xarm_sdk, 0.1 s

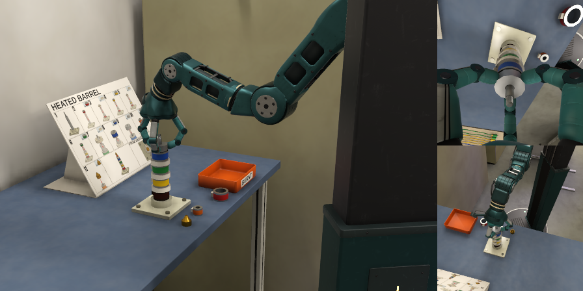R 393 424 170, 0 0 -100, -71 -70 0, 35, tips 0 -26 136, 23 13 136, -22 13 136. Base. Camera -1011 436 652, 94 -11 -32, -12 -99 0
arm.set_servo_cartesian([392.7, 423.5, 170.3, -179.9, 0.3, -45.6])
arm.set_gripper_position(203)
arm.move_thumb(0.0, -26.2, 135.9)
arm.move_index(22.5, 13.0, 136.2)
arm.move_middle(-22.3, 12.9, 136.0)
base.move(0.0, 0.0, 0.0)

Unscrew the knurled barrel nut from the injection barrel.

arm.set_servo_cartesian([393.3, 424.0, 170.2, -180.2, -0.1, -49.5])
arm.set_gripper_position(216)
arm.move_thumb(0.0, -26.7, 135.9)
arm.move_index(24.1, 14.1, 136.2)
arm.move_middle(-23.4, 13.4, 136.0)
base.move(0.1, 0.0, 0.0)
